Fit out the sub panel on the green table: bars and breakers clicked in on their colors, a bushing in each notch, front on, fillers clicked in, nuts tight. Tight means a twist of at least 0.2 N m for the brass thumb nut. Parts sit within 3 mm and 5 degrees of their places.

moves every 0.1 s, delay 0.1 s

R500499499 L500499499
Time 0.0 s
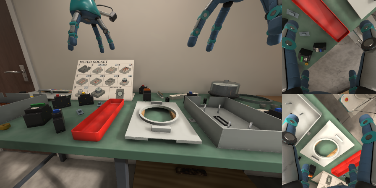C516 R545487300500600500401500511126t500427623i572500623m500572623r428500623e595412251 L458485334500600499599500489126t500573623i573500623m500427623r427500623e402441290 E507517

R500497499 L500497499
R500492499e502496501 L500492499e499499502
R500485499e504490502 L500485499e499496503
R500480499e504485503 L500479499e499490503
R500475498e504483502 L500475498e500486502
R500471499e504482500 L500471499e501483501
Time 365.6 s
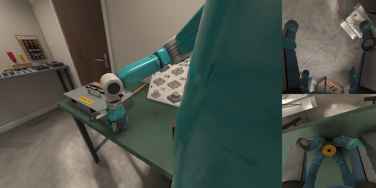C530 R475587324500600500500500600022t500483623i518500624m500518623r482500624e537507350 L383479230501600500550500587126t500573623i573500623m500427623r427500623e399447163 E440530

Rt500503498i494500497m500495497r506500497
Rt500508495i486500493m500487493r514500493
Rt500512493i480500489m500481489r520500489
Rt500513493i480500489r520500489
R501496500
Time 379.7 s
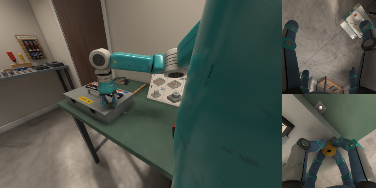C530 R464568343501600501434501425018t500485622i515500623m500516623r484500623e535522341 L383479230501600500550500587126t500573623i573500623m500427623r427500623e399446163 E440530

R501498500500534500500
R501498500501513500500
Rt500520487i468501476r533501475
Ri468501476r533501476
R501498501500499500500t500515491i474501483m500474483r526501483
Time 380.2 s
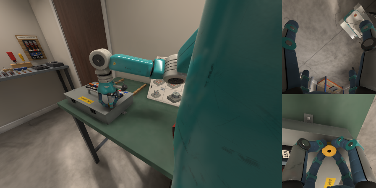C530 R464568343501600501409501458018t500485622i515500623m500516623r484500623e535524339 L383479230501600500550500587126t500573623i573500623m500427623r427500623e399446163 E440530

R501497501500498500500t500505498i490500496m500490496r510500496
R501497501500497500500t500499500i501500500m500501500r499500500
R501498500500493500500t500498500i502500500m500502500r498500500
R500498500500485500500t500497499i502500499m500503499r497500499
R500499500500468500500t500497499i502500499m500502499r497500499
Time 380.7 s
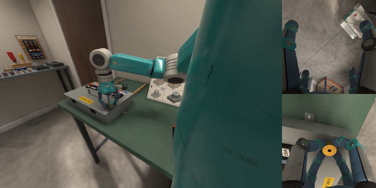C530 R464568343501600501413501451023t500483622i518500624m500519623r482500623e535523340 L383479230501600500550500587126t500573623i573500623m500427623r427500623e399446163 E440530

R500499499501451499500t500497500
R501498499501443499500t500499500
R501498499500442500500t500501500
R501499499499442500500t500500501i502500500m500501500r498500500e501488508
R501499499500441500500t500498501i503500500
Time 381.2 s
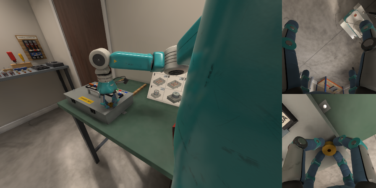C530 R464568343501600501487501401026t500481621i519500623m500521623r479500623e535515346 L383479230501600500550500587126t500573623i573500623m500427623r427500623e399446163 E440530

R500498499500441500500
R500498499500441499500t500498501r499500501
R500498499500442500500
R501499500500442500500
R501499499500441500500t500499500
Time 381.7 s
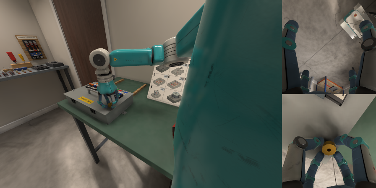C530 R464568343501600501581500442030t500479623i522500623m500522623r477500623e535508350 L383479230501600500550500587126t500573623i573500623m500427623r427500623e399446163 E440530

R501498499501441500500
R501498499501442500500
R501498500500442500500
R501499499500442499500
R500498500500441500500
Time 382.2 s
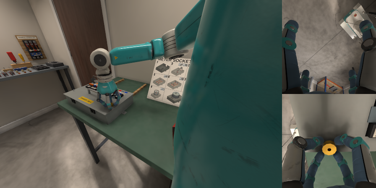C530 R464568343500600501590499544030t500478623i522500623m500522623r477500624e534501353 L383479230501600500550500587126t500573623i573500623m500427623r427500623e399446163 E440530

R501498499500441500500
R501498499500442500500
R501499500500442499500
R501499500500442499500
R501499499500441500500
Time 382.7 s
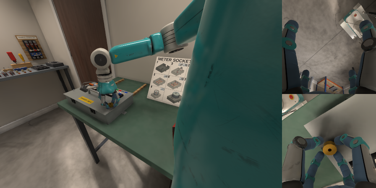C530 R464568343501600501503499600030t500478623i522500623m500522623r477500624e532496354 L383479230501600500550500587126t500573623i573500623m500427623r427500623e399446163 E440530

R500498499500441500500e499496501
R501498500500442500500
R501498500500442500500
R501498500500441500500
R501499499500445500500
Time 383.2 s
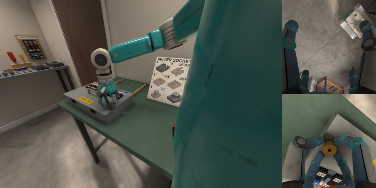C530 R464568343500600500413500550030t500478623i522500623m500522623r477500624e531493355 L383479230501600500550500587126t500573623i573500623m500427623r427500623e399447163 E440530

R500499500501465500500
hold
hold
hold
R501499499500501500500t500505500i496500500m500496500r506500499
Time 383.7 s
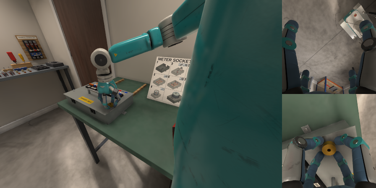C530 R464568343501600501401500510030t500478623i522500623m500522623r477500624e531492356 L383479230501600500550500587126t500573623i573500623m500427623r427500623e399447163 E440530

R501499499500503500500
R501499499500507500500
R501499499500515500500t500505500i496500500m500496500r505500500
R501499499499532500500t500505500i496500500m500501500r499500500
R501499499499548501500t500503500i496500500m500501500r499500500
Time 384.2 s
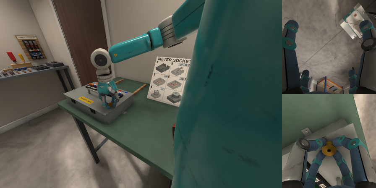C530 R464568343501600501407501536022t500484624i518500623m500519623r482500624e531493355 L383479230501600500550500587126t500573623i573500623m500427623r427500623e399446163 E440530

R501499499500556501500t500499500i498500500
R500498500500558500500t500509495i488500494m500485493r516500493
R500499500500559500500t500517490i479500487m500474486r526500486
R500499501500559500500t500518489i477500485m500473484r527500484
R501498501500559501500t500517490m500474485r525500485
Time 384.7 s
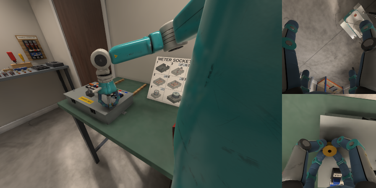C530 R464568342501600501486500599019t500486622i516500622m500518623r483500623e532497354 L383479230501600500550500587126t500573623i573500623m500427623r427500623e399447163 E440530

R501498501500559501500t500516491
R501498501500558500500t500518489i475500484m500472483r527500483
R502498501500558500500t500520487i472500481m500469480r530500480
R502498500500559500500t500522486i470501478m500467477r533501477
R502498500500559500500
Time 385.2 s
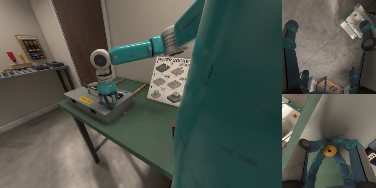C530 R463568343500600501574499568018t500486622i516500622m500517622r484500622e533500353 L383479230501600500550500587126t500573623i573500623m500427623r427500623e399446163 E440530

R502498500500559500500e503513495
R502498500500559500500
R503498500500559500500
R503498499500558500500
R503498499500558500500
